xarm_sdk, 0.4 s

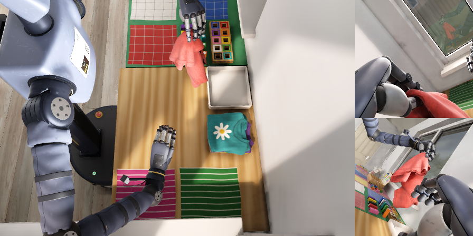R 364 -206 979, 19 77 -60, 14 59 80, 64, tips 15 8 124, 21 86 125, 4 87 125, -13 87 121, -27 89 109. L 473 86 1186, 14 -61 -78, -17 76 -62, 0, tips 14 -37 125, 22 -52 126, 3 -50 126, -12 -47 121, -27 -49 109. Base. Camera 402 -535 1985, 2 37 -93, 100 -3 1
right.set_servo_cartesian([363.6, -206.1, 979.2, 127.1, 0.1, 166.3])
right.set_gripper_position(564)
right.move_thumb(15.0, 7.6, 124.1)
right.move_index(20.9, 86.2, 125.2)
right.move_middle(4.2, 86.6, 125.1)
right.move_ring(-12.6, 86.8, 121.4)
right.move_little(-27.4, 88.6, 109.4)
left.set_servo_cartesian([473.2, 85.9, 1185.7, -141.4, 0.5, -167.3])
left.set_gripper_position(0)
left.move_thumb(13.9, -37.4, 125.1)
left.move_index(22.5, -52.1, 126.2)
left.move_middle(3.1, -49.9, 125.6)
left.move_ring(-12.3, -46.6, 121.3)
left.move_little(-27.1, -48.9, 109.4)
base.move(0.0, 0.0, 0.0)

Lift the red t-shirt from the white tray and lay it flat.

right.set_servo_cartesian([377.3, -196.2, 985.8, 121.9, 0.1, 172.7])
right.set_gripper_position(566)
right.move_thumb(15.1, 7.3, 124.1)
right.move_index(21.0, 85.5, 125.2)
right.move_middle(4.1, 86.6, 125.6)
right.move_ring(-12.7, 86.6, 121.4)
right.move_little(-27.4, 88.5, 109.4)
left.set_servo_cartesian([434.3, 81.5, 1178.7, -144.3, 0.1, -181.0])
left.move_thumb(18.9, -73.8, 107.0)
left.move_index(18.3, -29.1, 115.2)
left.move_middle(4.8, -40.4, 120.2)
left.move_ring(-12.3, -46.5, 121.2)
left.move_little(-27.0, -48.9, 109.4)
base.move(0.2, 0.0, 0.1)
